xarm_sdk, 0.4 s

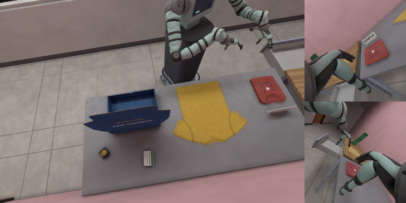R 418 36 1047, 14 33 -93, 67 66 34, 81, tips 13 -11 103, 18 89 104, 3 90 105. L 510 281 1002, 26 0 -97, -97 0 -26, 81, tips 13 10 103, 18 -89 104, 3 -90 105. Base. Camera 787 -831 1889, -37 17 -92, 53 84 -6
right.set_servo_cartesian([417.9, 35.5, 1047.0, 160.1, -7.3, 137.2])
right.set_gripper_position(850)
right.move_thumb(12.6, -10.5, 103.2)
right.move_index(17.8, 89.1, 104.2)
right.move_middle(3.5, 89.7, 105.2)
left.set_servo_cartesian([510.1, 281.3, 1001.6, -165.0, 0.1, -89.9])
left.set_gripper_position(850)
left.move_thumb(12.8, 10.4, 103.3)
left.move_index(17.8, -89.1, 104.2)
left.move_middle(3.5, -89.6, 105.2)
base.move(0.0, 0.0, 0.0)

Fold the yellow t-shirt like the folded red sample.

right.set_servo_cartesian([356.0, 42.7, 1032.8, 175.5, -1.7, 154.6])
right.move_thumb(12.6, -10.3, 103.3)
right.move_index(17.8, 89.0, 104.3)
right.move_middle(3.4, 89.6, 105.3)
left.set_servo_cartesian([510.0, 281.1, 1001.6, -164.9, 0.1, -89.9])
left.move_thumb(12.7, 10.3, 103.3)
left.move_index(17.8, -89.0, 104.3)
left.move_middle(3.4, -89.5, 105.2)
